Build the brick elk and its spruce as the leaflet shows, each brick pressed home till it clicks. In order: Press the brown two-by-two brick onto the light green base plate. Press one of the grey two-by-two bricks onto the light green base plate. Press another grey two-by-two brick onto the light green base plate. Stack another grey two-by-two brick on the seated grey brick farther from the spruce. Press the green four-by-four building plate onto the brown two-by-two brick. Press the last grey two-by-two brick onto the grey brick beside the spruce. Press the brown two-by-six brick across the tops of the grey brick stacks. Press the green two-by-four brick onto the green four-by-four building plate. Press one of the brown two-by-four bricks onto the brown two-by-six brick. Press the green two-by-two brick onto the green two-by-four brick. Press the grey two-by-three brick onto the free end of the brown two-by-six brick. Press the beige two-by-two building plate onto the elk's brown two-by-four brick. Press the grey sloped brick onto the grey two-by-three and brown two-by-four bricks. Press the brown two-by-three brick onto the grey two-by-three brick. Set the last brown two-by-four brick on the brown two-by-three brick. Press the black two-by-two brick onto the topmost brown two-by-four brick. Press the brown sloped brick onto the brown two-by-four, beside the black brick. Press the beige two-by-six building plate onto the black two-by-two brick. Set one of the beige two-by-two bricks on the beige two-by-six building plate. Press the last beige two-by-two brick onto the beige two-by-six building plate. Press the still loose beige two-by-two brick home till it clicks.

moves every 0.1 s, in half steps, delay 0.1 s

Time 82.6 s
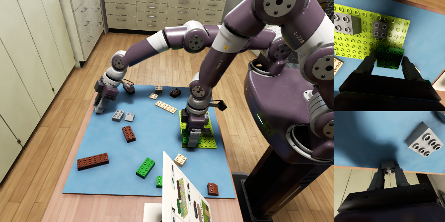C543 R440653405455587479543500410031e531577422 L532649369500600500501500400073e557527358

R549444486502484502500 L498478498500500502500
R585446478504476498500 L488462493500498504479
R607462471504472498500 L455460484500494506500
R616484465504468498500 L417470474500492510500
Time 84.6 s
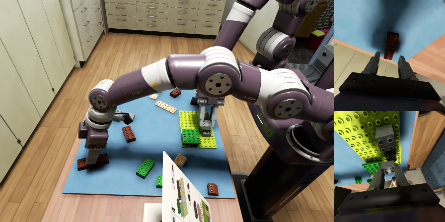C543 R548641376498587451600501497031e578529417 L449643343468594489532500405052e532562343

R506510498
hold
L502498500
hold
R502500500 L502500500
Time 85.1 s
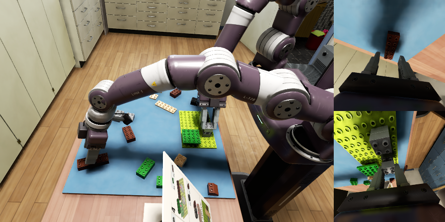C543 R549643375500587450600500500031e578531416 L448643343468594489532500405052e531562343

R502506500 L502516500
R500510502 L502534500500498502500
R500508502 L502540500
R502508500 L502536500
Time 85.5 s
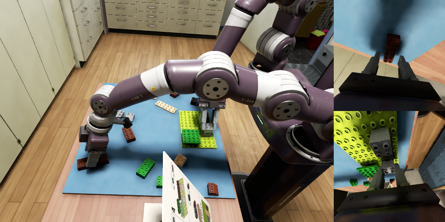C543 R549645375500587450600500500031e577532416 L448649343468594489533500405052e531566343

R502510500 L502526500
R502514500 L502516500500500500460
R502518500 L502506500500500500460
R502518500 L502500500500500500460
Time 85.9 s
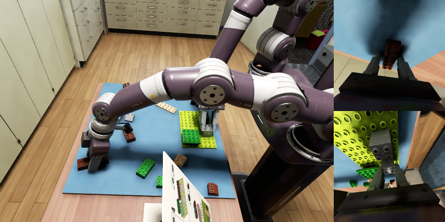C543 R549647375500586450600500500031e576533416 L449653343468594489533500405033e530569343

R502510500 L500498500500500500490
R502502500 L500500500500500500490
L500498500500500500490
hold
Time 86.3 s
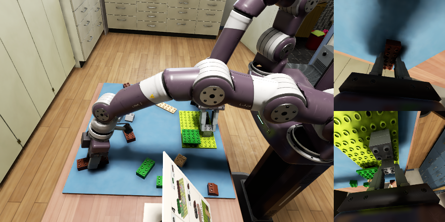C543 R549647375500586450600500500031e576533416 L448653343468594489533500405031e530569343

hold
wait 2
R502500500500500500510
hold
R502500500
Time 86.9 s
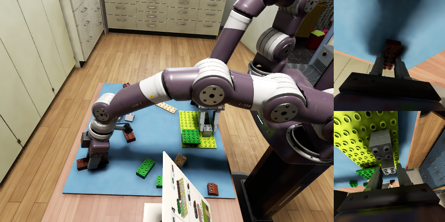C543 R549647375500586450600500500041e576533416 L448653343468594489533500405031e530569343

hold
L510490502500498500500
L522474507502494498500
R504486502 L547466520504486496500
R504466502 L584470536506476492500
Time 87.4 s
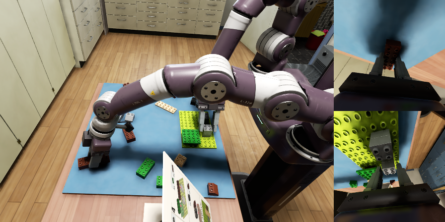C543 R549647375500587450600500500041e577532416 L451650344468594489536501407031e532561344

R493448520506496504500 L610476545506466490500
R474436549511492513500 L620480550507462488500
R454450578517488521511 L620484550507458488500
R443480597523486523500e493472528 L618484548505456488500e523468517
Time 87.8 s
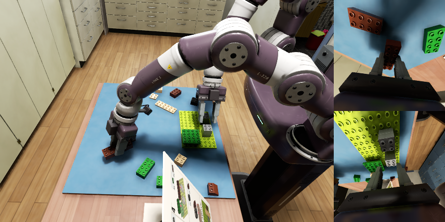C543 R545635382496589454600507504041e582523421 L474645354477596487558503419031e541543351

R437502607527484519500e487488513 L616484547501454488500e538452536
R437510611529482515500e465498524 L618484548498452490500e519472523
R439512611529482513500 L618482548498452492500
R441516611530480507500 L620484546496452494500
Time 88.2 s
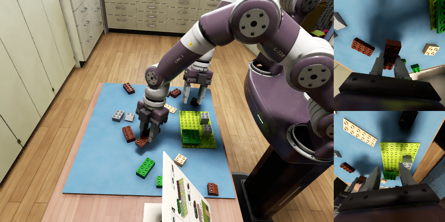C543 R532635406489595470597517519052e575522427 L499642364490598482583498444031e551533359

R441512611530480503500 L618482546492454496500
R443512611530478499500 L616484545490456498500
R443512611526478495500 L614482545490458502500
R443512609522480493500 L614482545490460504500
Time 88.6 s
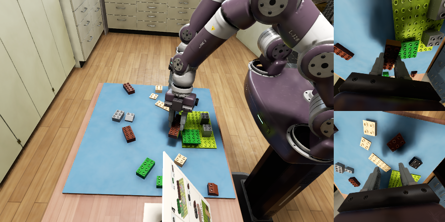C543 R521637426491599486592514536052e567524432 L521639373497597475595495470031e560528365

R447510602518482493500 L606488541490464506500
R454508590516486493500 L592496536490472508500
R465506566512490495500 L567506525494480506500
R480502539506494496500 L533514512498490502500
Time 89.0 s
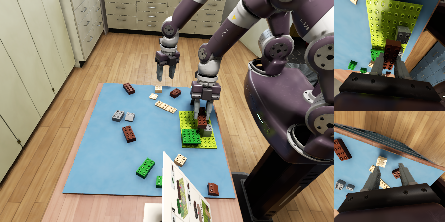C543 R508640450499600498587502550052e555532441 L546637383500594466600500498031e573525374

R491500518 L512512503500496500500
L504506498
hold
R502498498502500500500
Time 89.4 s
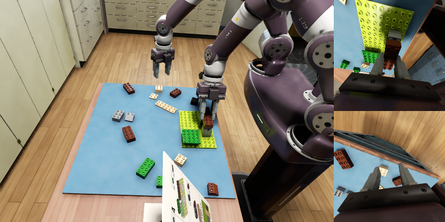C543 R506641454500600499586500552052e554534442 L548639384500594466600500501031e573526375

hold
hold
L504502498
L506506500
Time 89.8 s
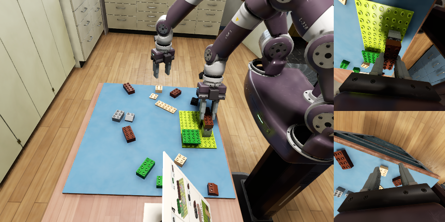C543 R506641454500600500586500552052e554534442 L548639384500594466600500501031e573526376

L506506500
L504504498
L502504498
L500506498
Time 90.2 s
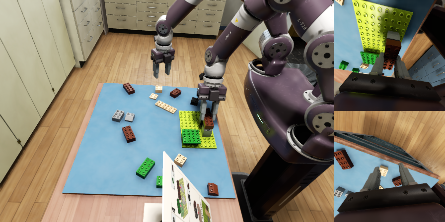C543 R506641454500600500586500552052e554534442 L549641384500594466600500501031e573527376

L500512498
L502520498
L502526498
R500500500 L502530498
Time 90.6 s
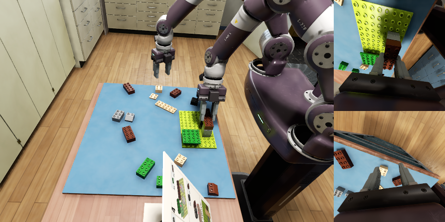C543 R506640454500600500586500552052e554534442 L549641384500594466600500501031e572527377

L502522498
L502512498
L502508498
hold
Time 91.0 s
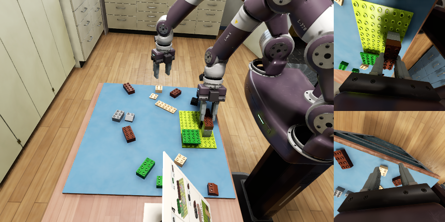C543 R506641454500600500586500552052e554534442 L549641384500594466600500501031e573527377

hold
hold
L502502496
L502498496
L502496496
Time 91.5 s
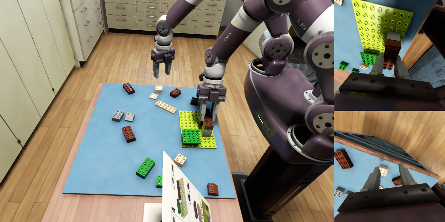C543 R506641454500600500586500552052e554534442 L549641384500594466600500501031e573527376

hold
L502500498
L502504498
L502512498
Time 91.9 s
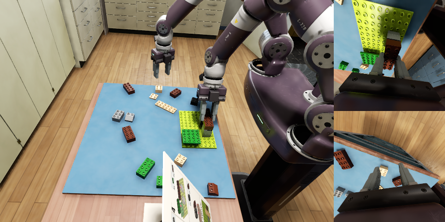C543 R506641454500600500586500552052e554534442 L549641384500594466600500501031e572527377

L502518498
L502526498
L502528498
L502514498
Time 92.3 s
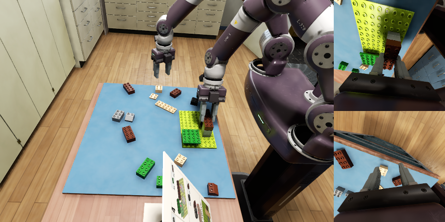C543 R506640454500600500586500552052e554534442 L549642384500594466600500501031e572528377

L502504498
L502502498
hold
hold
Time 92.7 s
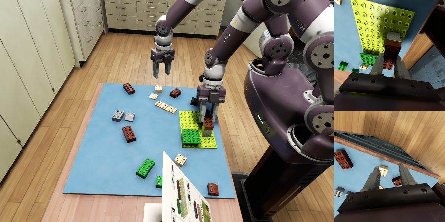C543 R506641454500600500586500552052e554534442 L549642384500594466600500501031e572528377

hold
L502502498500500500510
hold
hold
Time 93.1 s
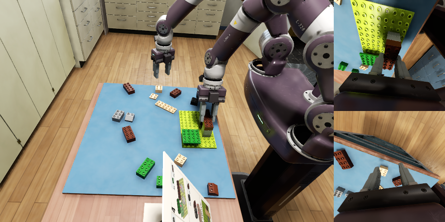C543 R506641454500600500586500552052e554534442 L549642384500594466600500501041e572528377

hold
L502494498
L502474496502500500500
L498454492502502498511
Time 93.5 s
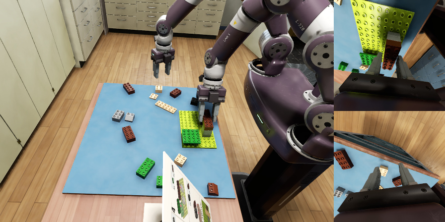C543 R506641454500600500586500552052e554534442 L549640384500594466600500501041e573526376

L473442473506508492500
L444442451513514487500
L425468432515520485500
L413496424517522487500
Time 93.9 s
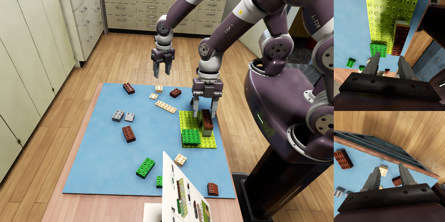C543 R506641454500600500586500552052e554534442 L540630377504596473600494493052e573520367

L408510422518524491500
L408514422520526495500
L408516422520528499500
L408516422518528501500
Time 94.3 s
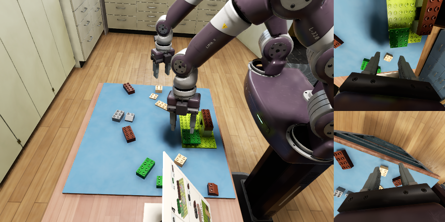C543 R506641454500600500586500552052e554534442 L517632358507599488595490470052e559524351

L406518422516526505500
L408520422514524507500
L421528432512520507500
L438536449508516506500
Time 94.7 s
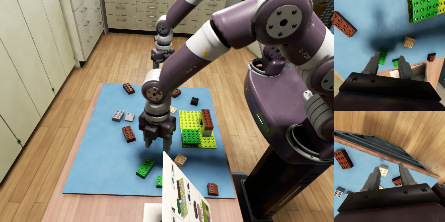C543 R506641454500600500586500552052e554533442 L497637342503600498588496453052e548532339

L463534470504510506500
L487524487502506504500
L498512498
hold
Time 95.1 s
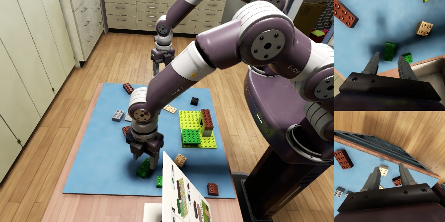C543 R506641454500600500586500552052e554533442 L492643338501600500586499449052e544538337

L502500500500500502500
hold
hold
L502516498
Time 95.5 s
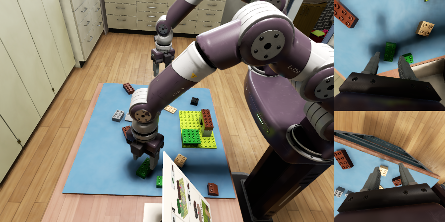C543 R506641454500600500586500552052e554534442 L492643338500600500586500449052e544537337

L502534498500498500500
L502540498
L502538500
L502528500
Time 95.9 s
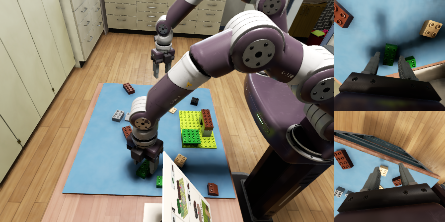C543 R506641454500600500586500552052e554534442 L492651338500600500586500449052e541543337

L502514500
L502506500
hold
hold
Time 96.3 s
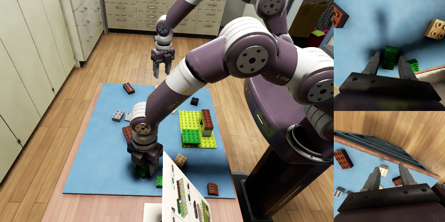C543 R506641454500600500586500552052e554533442 L492654338500600500586500449052e540544337

L502498498500500500460
L502498498500500500460
L502498500500500500460
L502498500500500502490
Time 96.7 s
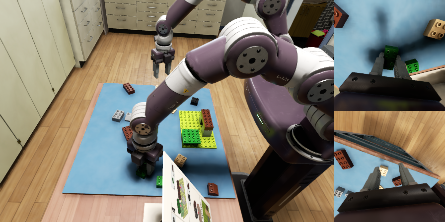C543 R506641454500600500586500552052e554533442 L492654338500600500586500449031e540544337

L502498500500500502490
L502498500500500500490
hold
hold
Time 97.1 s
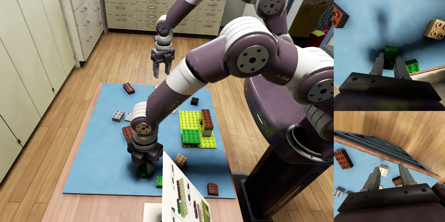C543 R506641454500600500586500552052e554533442 L492654338500600500586500449031e540544337

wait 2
R502494500 L502494498
R502486500e498490500 L502486498e498490500
R502476500e498478500 L502476500e496476500
R502464498e498466500 L502464500e496466500
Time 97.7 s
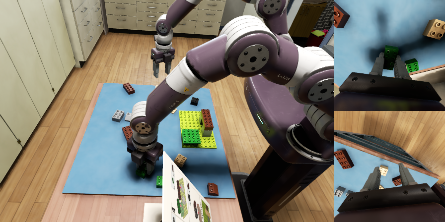C543 R506639454500600500586500552052e554531442 L492651338500600500586500449031e540541337

R504454498e498458500 L504454500e498458500
R504446500e500452500 L502444498e502452500
R502444500e502452500 L502444498e502452500
R502448500e500456500 L502448500e500456500
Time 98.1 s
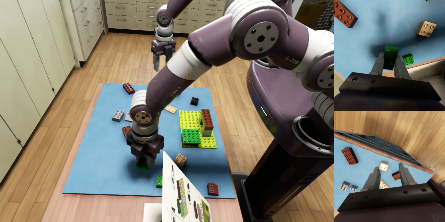C543 R506628454500600500586500552052e555520442 L492641338500600500586500449031e540530337

R502454498e498458500 L502454500e498460500
R502458500e498460500 L502458500e498462500
R502458500e498462500 L502458500e498462500
R502458500e498462500 L502458500e498462500
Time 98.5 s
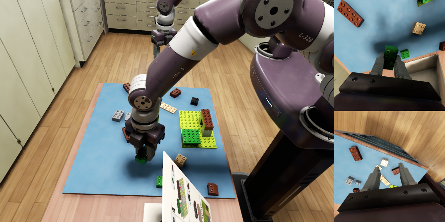C543 R506618454500600500586500552052e555511442 L492631338500600500586500449031e541521337

R502458498e498460500 L502458500e498462500
R502458498e498460500 L502458498e498462500
R502458500e498460500 L502458498e498462500
R502456500e498460500 L502458500e498462500
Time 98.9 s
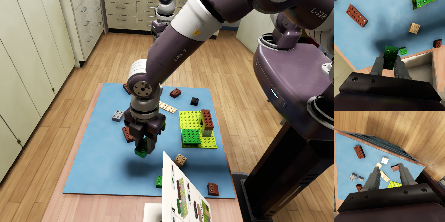C543 R506610454500600500586500552052e555504442 L492623338500600500586500449031e540514337

R502458500e498460500 L502458500e498462500
R502462500e496464500 L502462500e496464500
R502470498e492468502 L502470498e494470500
R502480498e494480502 L502480498e494482500
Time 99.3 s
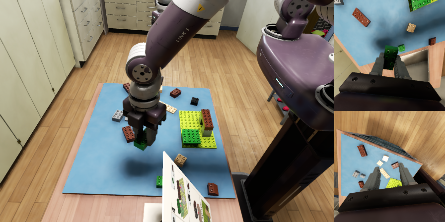C543 R506601454500600500586500552052e554493442 L492614338500600500586500449031e540504337

L502492500
hold
hold
hold
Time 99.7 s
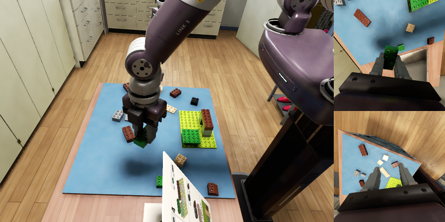C543 R506599454500600500586500552052e554492442 L492613338500600500586500449031e540503337

hold
R488516495502500502500 L520508511500494500500
R468538491 L539520528500488500500
R447562483506500504500 L562536547500480500500
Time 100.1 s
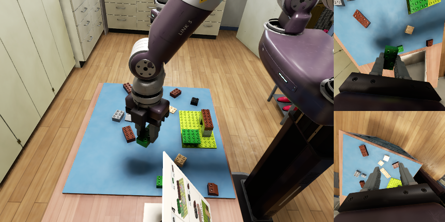C543 R503603453500600501586500552052e551496442 L496615341500600500588500453031e540502339

R427580479510500506500 L581550562500470500500
R421590476510500506500 L589554568500466500500
R421592474510500508500 L593554568502464500500
R421592474510500508500 L593554568502462500500
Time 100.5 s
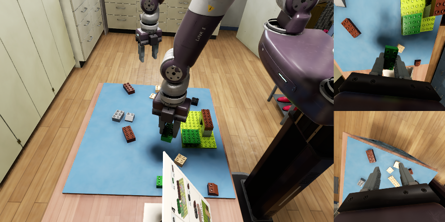C543 R486623448497600508586499552052e538517437 L515627355500600499597500476031e542504349

R423590474510500510500 L591554566500464500500
R431580477510500510500 L577554558500470500500
R443566481508500508500 L562550545502478500500
R461542486 L537538526502488500500
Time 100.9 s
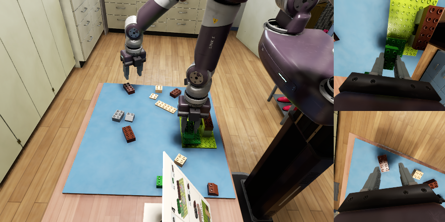C543 R471641444493599514586499552052e532543432 L531639368500600500600500499031e544512363

R478522491 L516524509502494500500
R492508496 L506512500500498500500
hold
hold
